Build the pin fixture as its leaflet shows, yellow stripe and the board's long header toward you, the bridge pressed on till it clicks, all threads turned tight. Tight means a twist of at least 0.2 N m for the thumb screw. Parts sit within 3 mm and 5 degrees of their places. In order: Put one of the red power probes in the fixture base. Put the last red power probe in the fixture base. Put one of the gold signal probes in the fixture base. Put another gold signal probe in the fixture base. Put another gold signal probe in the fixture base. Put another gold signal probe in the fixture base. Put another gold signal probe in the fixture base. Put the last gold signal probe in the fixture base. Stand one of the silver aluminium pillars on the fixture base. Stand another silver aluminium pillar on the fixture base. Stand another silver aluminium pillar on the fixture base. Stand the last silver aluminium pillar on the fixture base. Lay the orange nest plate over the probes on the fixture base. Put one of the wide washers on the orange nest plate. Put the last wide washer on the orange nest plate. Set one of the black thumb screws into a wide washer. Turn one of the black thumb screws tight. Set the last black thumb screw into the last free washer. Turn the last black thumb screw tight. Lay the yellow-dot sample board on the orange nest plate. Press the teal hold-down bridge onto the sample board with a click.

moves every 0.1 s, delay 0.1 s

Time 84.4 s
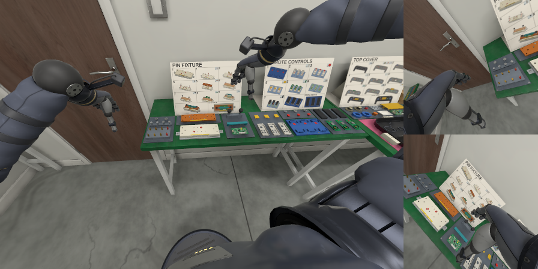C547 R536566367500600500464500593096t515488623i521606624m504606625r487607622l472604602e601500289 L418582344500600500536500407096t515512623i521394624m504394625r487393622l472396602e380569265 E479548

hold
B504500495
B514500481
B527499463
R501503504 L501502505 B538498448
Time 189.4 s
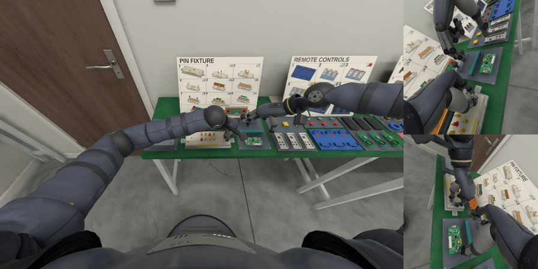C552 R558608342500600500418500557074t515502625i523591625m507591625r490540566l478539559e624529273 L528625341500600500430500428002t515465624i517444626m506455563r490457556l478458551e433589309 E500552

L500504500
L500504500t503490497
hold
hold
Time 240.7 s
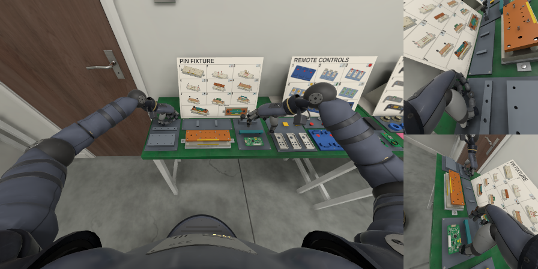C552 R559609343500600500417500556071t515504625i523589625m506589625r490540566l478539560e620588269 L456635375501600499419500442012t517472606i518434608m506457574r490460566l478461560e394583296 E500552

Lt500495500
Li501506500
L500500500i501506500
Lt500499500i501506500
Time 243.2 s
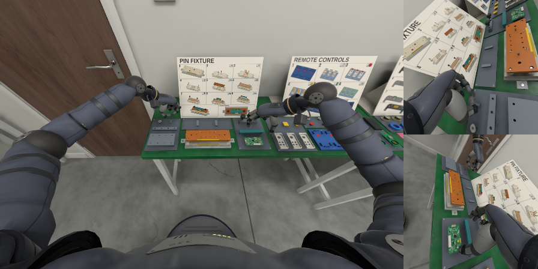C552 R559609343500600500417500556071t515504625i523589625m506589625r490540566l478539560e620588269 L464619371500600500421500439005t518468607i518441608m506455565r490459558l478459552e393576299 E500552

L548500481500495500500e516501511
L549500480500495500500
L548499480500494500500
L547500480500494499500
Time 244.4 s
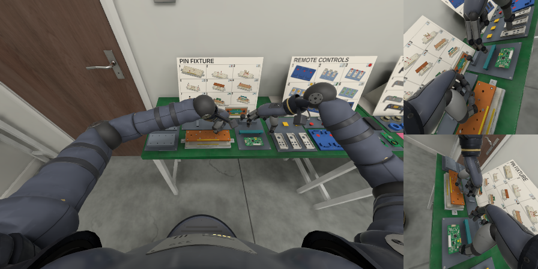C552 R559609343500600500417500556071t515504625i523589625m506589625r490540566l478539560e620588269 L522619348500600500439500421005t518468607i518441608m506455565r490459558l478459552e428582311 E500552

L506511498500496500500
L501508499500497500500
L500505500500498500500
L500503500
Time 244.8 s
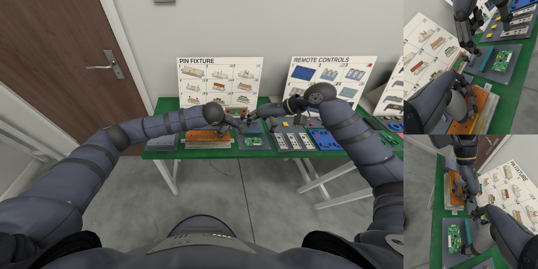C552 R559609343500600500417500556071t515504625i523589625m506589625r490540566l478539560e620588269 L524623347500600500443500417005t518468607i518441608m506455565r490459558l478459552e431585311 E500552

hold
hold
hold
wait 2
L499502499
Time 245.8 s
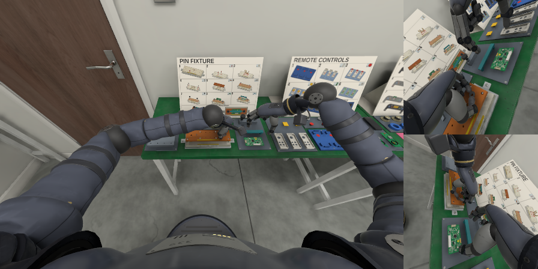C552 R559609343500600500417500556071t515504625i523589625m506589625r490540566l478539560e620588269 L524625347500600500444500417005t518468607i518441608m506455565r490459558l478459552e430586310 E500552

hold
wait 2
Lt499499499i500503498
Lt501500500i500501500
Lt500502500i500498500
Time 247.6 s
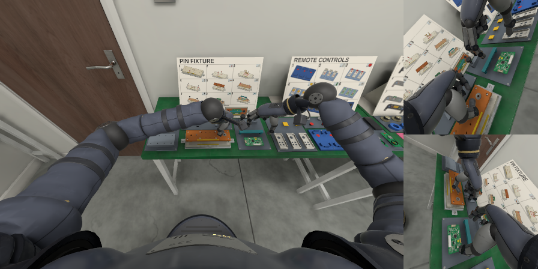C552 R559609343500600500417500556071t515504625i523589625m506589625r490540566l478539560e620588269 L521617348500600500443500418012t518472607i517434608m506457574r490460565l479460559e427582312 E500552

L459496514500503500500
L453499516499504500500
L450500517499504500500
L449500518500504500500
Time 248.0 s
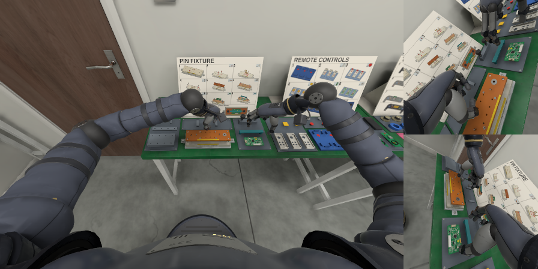C552 R559609343500600500417500556071t515504625i523589625m506589625r490540566l478539560e620588269 L503615354500600500439500421012t518472607i517434608m506457574r490460566l478461559e411579308 E500552

L449500518500505500500
L449500518500505500500l501500500
L449500518500505500500e469490484
L449500518500505500500
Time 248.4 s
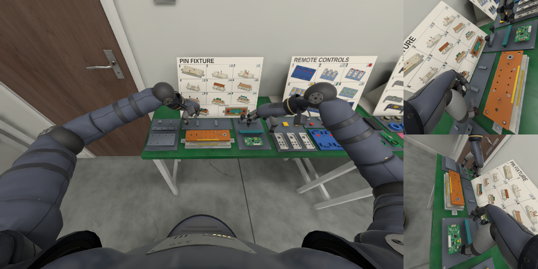C552 R559609343500600500417500556071t515504625i523589625m506589625r490540566l478539560e620588269 L481615362500600500434500425012t518472607i517434608m506457574r490460566l479461559e396576300 E500552

L449500518500505500500
L449500518500505500500
L449500518500505500500
L452501517500505500500
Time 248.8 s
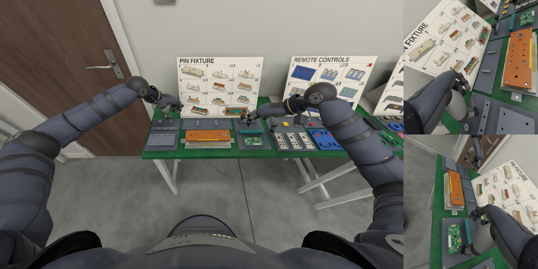C552 R559609343500600500417500556071t515504625i523589625m506589625r490540566l478539560e620588269 L459615370500600500428500431012t518472607i517434608m506457574r490460566l479461559e387574294 E500552

L458501515500504500500
L467507511500504500500
L478517507500505500500
L488523504500504501500
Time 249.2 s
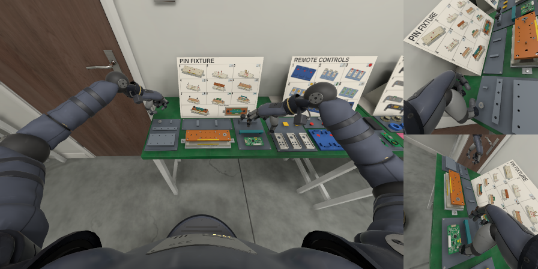C552 R559609343500600500417500556071t515504625i523589625m506589625r490540566l478539560e620588269 L443617375501600500423500436012t518472607i517434608m506457574r490460566l479461559e385575292 E500552

L496524502500504501500
L499521500500504500500
L500514500500503500500
L500508500500502500500
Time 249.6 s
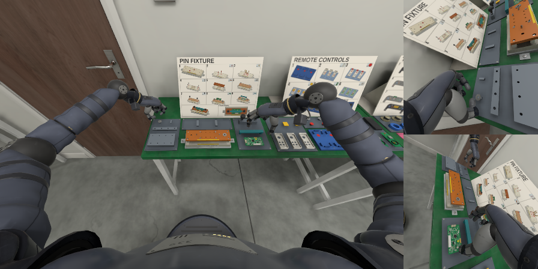C552 R559609343500600500417500556071t515504625i523589625m506589625r490540566l478539560e620588269 L440627376500600500420500440012t518472607i517434608m506457574r490460566l479461559e387578292 E500552

L500504500
L500502500
hold
hold
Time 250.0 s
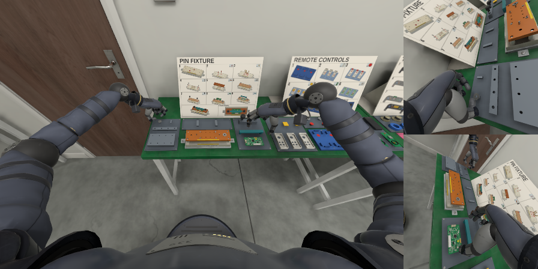C552 R559609343500600500417500556071t515504625i523589625m506589625r490540566l478539560e620588269 L440628376500600500419500441012t518472607i517434608m506457574r490460566l479461559e387579292 E500552

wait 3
L501503500
L501507500
L501512500
L500513500e501502500
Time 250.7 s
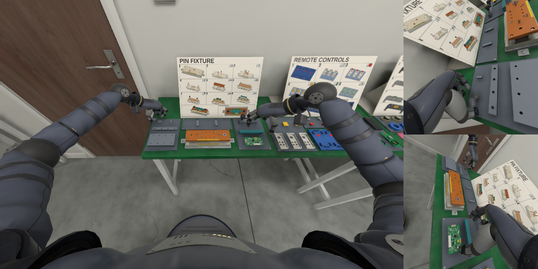C552 R559609343500600500417500556071t515504625i523589625m506589625r490540566l478539560e620588269 L441630376500600500419500441012t518472607i517434608m506457574r490460566l479461559e388580292 E500552

L500511500
L499507500
L500505500
hold
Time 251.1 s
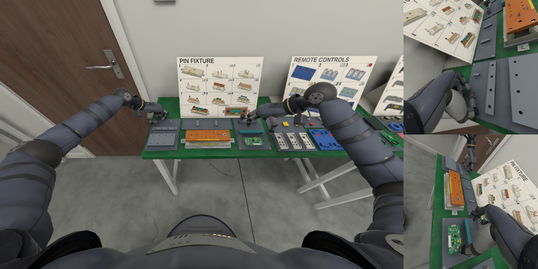C552 R559609343500600500417500556071t515504625i523589625m506589625r490540566l478539560e620588269 L441635376500600500419500441012t518472607i517434608m506457574r490460566l479461559e388581292 E500552

hold
Lt500496500i501505500
Lt500495500i501506500
Li501506500
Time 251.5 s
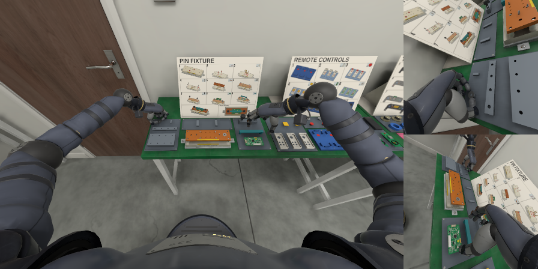C552 R559609343500600500417500556071t515504625i523589625m506589625r490540566l478539560e620588269 L441635376500600500419500441007t518469607i518437608m506457574r490460566l479461559e388581292 E500552

Li501506500
Li501506500
Lt500501499i500502498
Lt500498497i500503496m500500497r500500497l500500498
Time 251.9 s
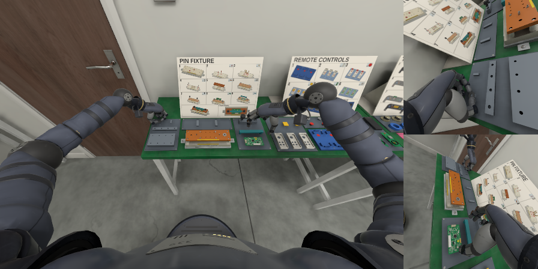C552 R559609343500600500417500556071t515504625i523589625m506589625r490540566l478539560e620588269 L441635376500600500419500441005t518469607i519442609m506457574r490460566l479461559e388581292 E500552

Li500502497
Lt500496498i501505498m500500497r500500497l501500497
Lt500497499m500500497r500500497
Lm500500497l501499498
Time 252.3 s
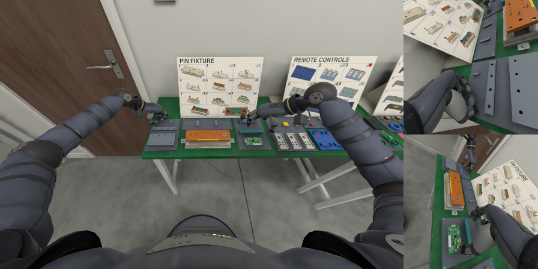C552 R559609343500600500417500556071t515504625i523589625m506589625r490540566l478539560e620588269 L441635376500600500419500441005t518468607i518441608m506456570r490460562l479461556e388581292 E500552

Lm500500497r500500497l500500498
hold
Lm500500497r500499497l500500498
L500498500
L500496500
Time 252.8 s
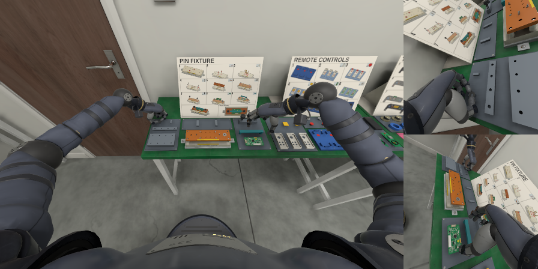C552 R559609343500600500417500556071t515504625i523589625m506589625r490540566l478539560e620588269 L441635376500600500419500441005t518468607i519441608m507456566r490460559l479460554e388581292 E500552

L500493500m500499498r500499499l500499499
L500491499
L500486499
L501481500
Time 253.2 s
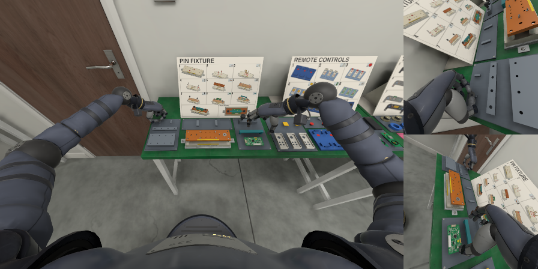C552 R559609343500600500417500556071t515504625i523589625m506589625r490540566l478539560e620588269 L441632376500600500419500441005t518468607i519441608m507455564r490458558l478459553e387579292 E500552

L503475499500499500500
L506471496500498500500
L515477489500497500500
L525486483500495500500
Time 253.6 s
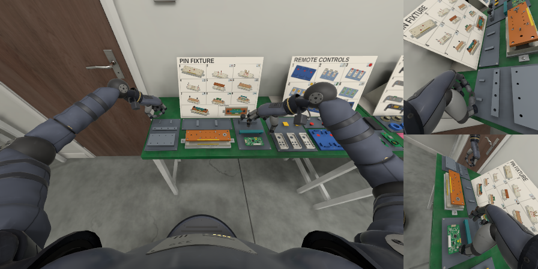C552 R559609343500600500417500556071t515504625i523589625m506589625r490540566l478539560e620588269 L444620374500600500421500439005t518468607i519441608m507455564r490458558l478459553e386576292 E500552

L534494476500494500500
L540498473500494500500e498497499
L543500471499494500500e502500502
L544500470499493500500
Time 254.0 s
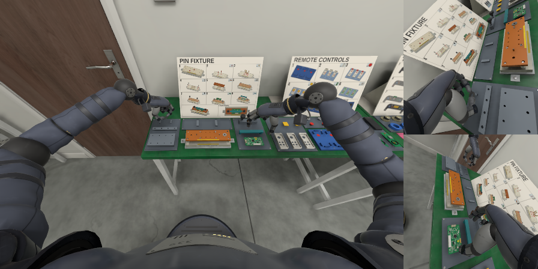C552 R559609343500600500417500556071t515504625i523589625m506589625r490540566l478539560e620588269 L458619365500600500426500433005t518468607i519441608m507455564r490458558l478459553e385575292 E500552

L543501470500493500500
L542500471500493500500
L537500474500493499500
L532501479500493499500
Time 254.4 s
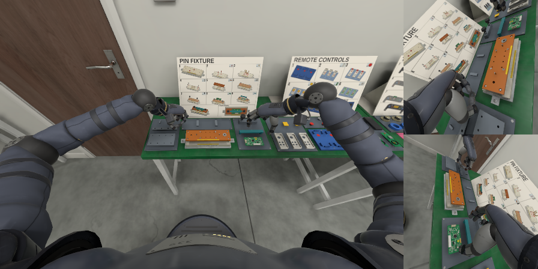C552 R559609343500600500417500556071t515504625i523589625m506589625r490540566l478539560e620588269 L476618352500600500433500426005t518468607i519441608m507455564r490458558l478459553e391579295 E500552

L523505485499493500500
L514510490499494500500
L506511495500495500500
L502509498500495500500
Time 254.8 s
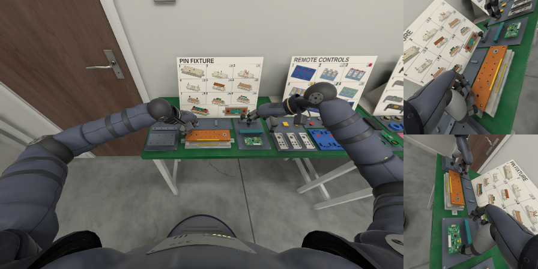C552 R559609343500600500417500556071t515504625i523589625m506589625r490540566l478539560e620588269 L485621346500600499441500420005t518468607i519441608m507455564r490458558l478459553e395583297 E500552

L500505500
L500503500
hold
hold
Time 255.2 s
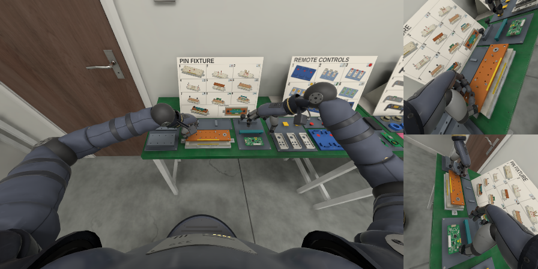C552 R559609343500600500417500556071t515504625i523589625m506589625r490540566l478539560e620588269 L485623346500600499444500417005t518468607i519441608m507455564r490458558l478459553e396584297 E500552

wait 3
L500502501
L500504502
L500505501
L500503500
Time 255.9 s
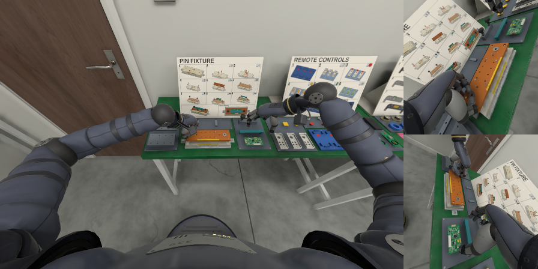C552 R559609343500600500417500556071t515504625i523589625m506589625r490540566l478539560e620588269 L485625346500600499443500418005t518468607i519441608m507455564r490458558l478459553e396584297 E500552

L500502500
L500502500
hold
hold
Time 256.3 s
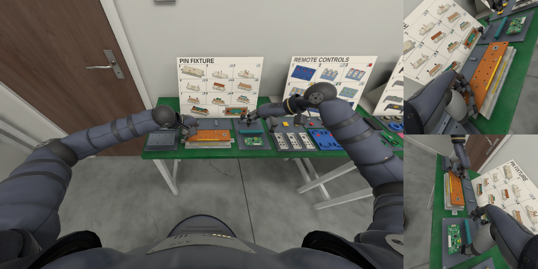C552 R559609343500600500417500556071t515504625i523589625m506589625r490540566l478539560e620588269 L485626346500600500443500418005t518468607i519441608m507455564r490458558l478459553e396585297 E500552

hold
R499500504500501500500t500507500i500492500m500492500 Lt500498499i500503499
R497501510500503500500t500511500i500488500m500488500 L499499500t499500500i500501500
R495502519500504500500t500510500i500488500m500488500 L499495500t500502500i500498500
R493501527500504500500t500510500i500490500 L500489500t500503500i500497500
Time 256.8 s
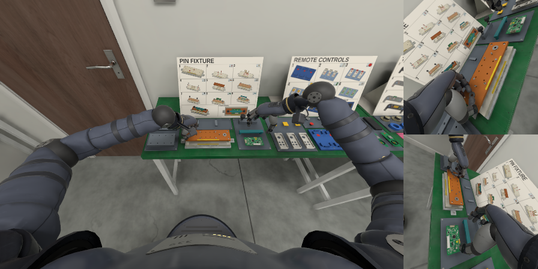C552 R558609347500600500419500559051t515513625i523578625m506578626r490540566l478539560e617589273 L485625346500600500443500418006t517468607i518441608m507455564r490458558l478459553e396584297 E500552

R491502536500504500500t500508500i500495500m500495500 L500481500500501500500t500505500i499493500m500500501r500500501l500500501
R489503543500504500500t500502500i500497500m500496500 L499474500500502500500t500502500m500501505r500500503e499485506
R488503543500505500500t500503500 L495469499500504500500m500501507r500500504l500500502e494481504
R489503540501505500500t500504499i500496499m500497499 L488468499500505500500m500501507r500501503l501502503
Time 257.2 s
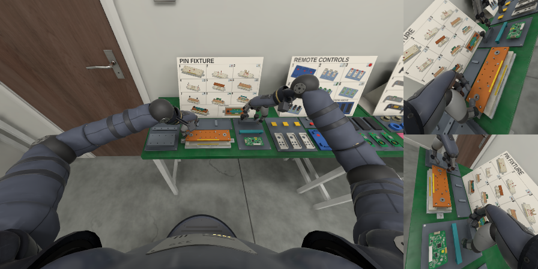C552 R554610362500600499423501563039t515519625i523573625m506573626r490540566l478539560e607590285 L485616346500600500442500419012t517472607i517435608m507456567r490459560l478459553e395579298 E500552

R492507531501505500500t500502500i500499500m500499500 L476475498500506500500t500500499m500500505r500500502l501502503
R495511520501504499500 L465485496500507500500r500500502l501501503
R497510510501504500500m500501500 L455494495500507500500m500500502r500500502
R498508504501503500500 L450498494500507500500r500500502l500500502
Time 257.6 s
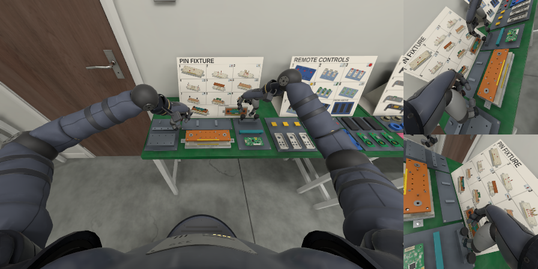C552 R551614374500600499427501568036t515521625i523572625m506572625r490540566l478539560e601591291 L473607345500600500434500425012t518472606i517434608m507457573r490459563l479461557e383573291 E500552

R500506501 L448499495500507500500r500500502l500500502
R500503500 L448498495500507500500
L450499495499507500500r500501501
L453499496499507500500r500501501
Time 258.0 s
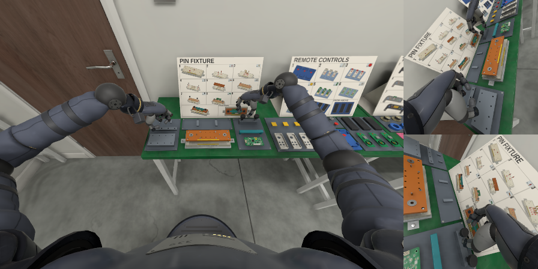C552 R551616374500600500428500570037t515521625i523572625m506572625r490540566l478539560e601591291 L450607343500600501427500432012t518472606i517434608m507457574r490459565l479461559e370569275 E500552

L461499497500507500500
L469499497500506500500
L479500498500505500500
L486500499500505500500
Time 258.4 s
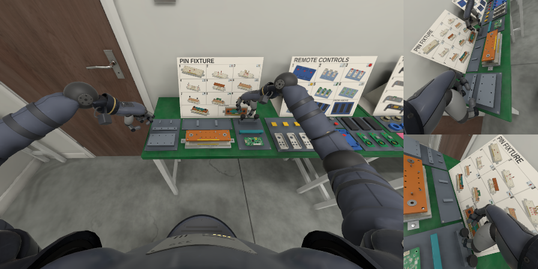C552 R551616374500600500428500570037t515521625i523572625m506572625r490540566l478539560e601591291 L434606342501600500420501440012t518472606i517434608m507457574r490460566l479461559e366566266 E500552

L493500499
hold
hold
hold
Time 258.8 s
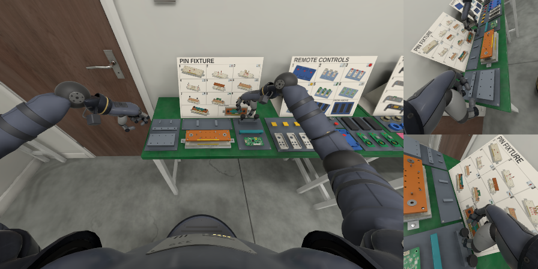C552 R551616374500600500428500570037t515521625i523572625m506572625r490540566l478539560e601591291 L432606341501600500419501442012t518472606i517434608m507457574r490460566l479461559e365565265 E500552

R500503499
R500506499
R500509499
R501510499
R500509500
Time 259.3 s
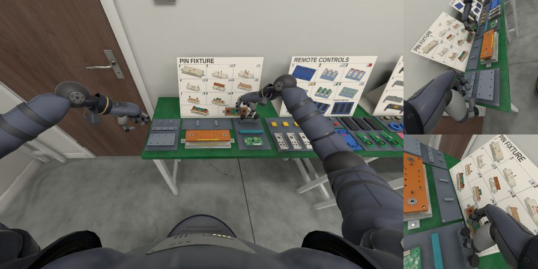C552 R551619374500600500428500570037t515521625i523572625m506572625r490540566l478539560e601593290 L432606341500600500419501442012t518472606i517434608m507457574r490460566l479461559e365565265 E500552

R500507500
R500504500
hold
R500500500
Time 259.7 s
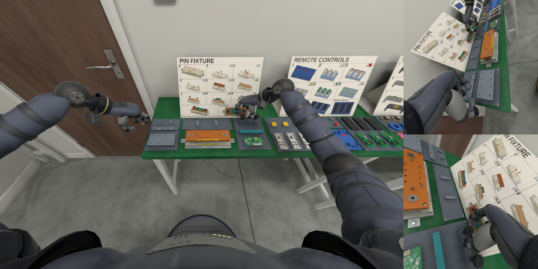C552 R551621374500600500428500570037t515521625i523572625m506572625r490540566l478539560e601593289 L432606341501600500419501442012t518472606i517434608m507457574r490460566l479461559e365565265 E500552

Rt500506500i500496500m500496500
Ri500495500
Rt500506500i500495500m500496500
Rt500506500i500495500m500496500
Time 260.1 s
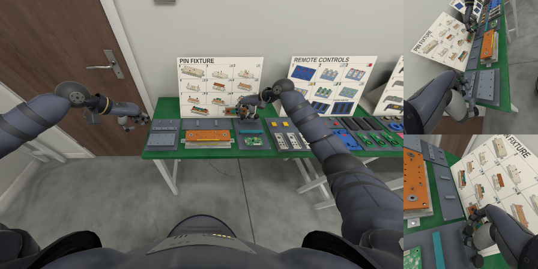C552 R551621374500600500428500570027t515527625i523567625m506569625r490540566l478539560e601593289 L432606341501600500419501442012t518472606i517434608m507457574r490460566l479461559e365565265 E500552

Rt500505500i500495500m500496500
Rt500505500i500495500m500496500
Rt500501499m500495500
Rt500509497i500497499m500497499
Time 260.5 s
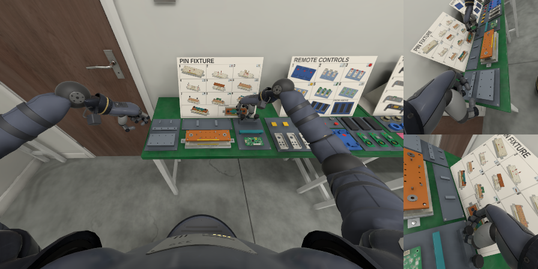C552 R551621374500600500428500570020t515529625i524563626m506565626r490540566l478539560e601593289 L432606341501600500419501442012t518472606i517434608m507457574r490460566l479461559e365565265 E500552

Rt501517494i499493497m500495497r500500497l501500498
Rt502524492i499491497m500492496
Rt502522493i498490497r500500497l501501497
Rt502520493r500500497l501500497
